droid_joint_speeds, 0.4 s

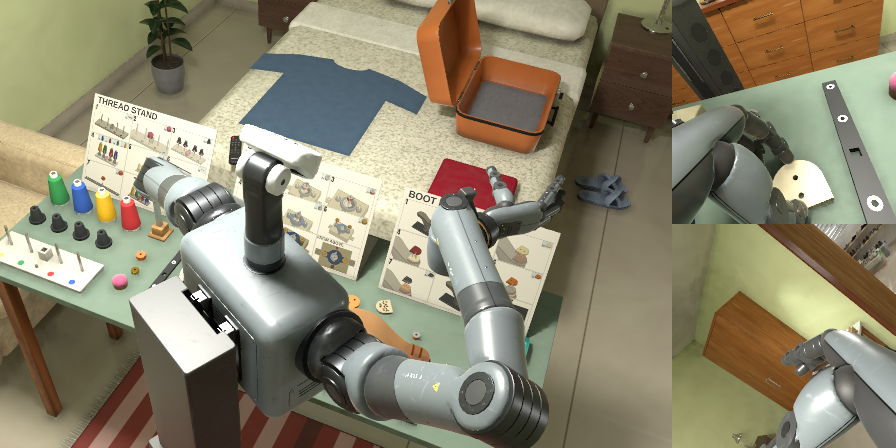R joints 7 125 31 139 -134 58 10, 506 -152 711, 80 60 4, 60 -80 -2, 96, tips 17 -13 122, 29 106 123, 6 107 125, -18 107 121. L joints 3 71 -48 72 92 -80 -136, 197 574 19, -20 25 -95, 69 72 5, 24, tips 17 -19 123, 26 -74 125, 6 -44 75, -13 -40 66. Torso joints 829. Base. Camera -402 -667 1498, 49 54 -69, 78 -63 6

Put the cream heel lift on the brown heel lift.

[-0.01, 0.02, 0.01, -0.01, 0.00, 0.00, 0.01, 0.00, 0.000, 0.000, 0.000, 0.000, 0.000, 0.000, 0.000, 0.000, 0.000, 0.000, 0.000, 0.000, 0.01, -0.02, 0.00, -0.02, 0.00, -0.01, -0.01, 0.83, 0.000, -0.013, 0.000, 0.000, 0.012, 0.000, 0.000, 0.000, 0.000, 0.000, 0.000, 0.000, 0.000, 0.000, 0.000, 0.000]
